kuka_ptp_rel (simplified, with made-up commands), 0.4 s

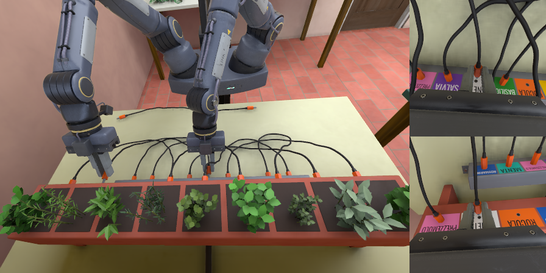R joints 6 37 -3 77 -20 40 0, 640 -314 160, 42 0 -91, 0 100 0, 14. L joints -44 64 -26 82 -16 26 43, 580 -42 50, 42 0 -91, 0 100 0, 14. Torso joints 503. Base. Camera 868 2 583, -61 -9 -78, -1 99 -10

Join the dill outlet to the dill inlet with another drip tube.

R: PTP_REL {A1 0.22, A2 2.81, A3 0.58, A4 -4.86, A5 0.48, A6 2.00, A7 -0.94}
R: GRIP(0.0)
L: PTP_REL {A1 2.28, A2 1.42, A3 1.03, A4 -4.39, A5 0.20, A6 2.11, A7 -1.64}
L: GRIP(0.0)
